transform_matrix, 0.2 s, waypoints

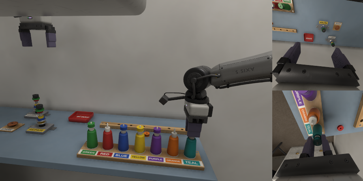R 357 -275 108, 0 0 -100, 100 8 0, 25. L 405 302 368, 0 0 -100, 0 100 0, 94. Base. Camera -161 -188 378, 94 19 -27, 20 -98 2
right matrix: -0.082 0.997 0.001 0.357 0.997 0.082 -0.003 -0.275 -0.003 0.001 -1.000 0.108; gripper: 0.025
left matrix: -1.000 -0.001 -0.001 0.405 -0.001 1.000 0.000 0.302 0.001 0.000 -1.000 0.368; gripper: 0.094
base: 0.000 0.000 0.000

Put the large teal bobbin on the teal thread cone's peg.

right matrix: -0.082 0.997 0.002 0.357 0.997 0.082 -0.002 -0.275 -0.003 0.001 -1.000 0.108; gripper: 0.040
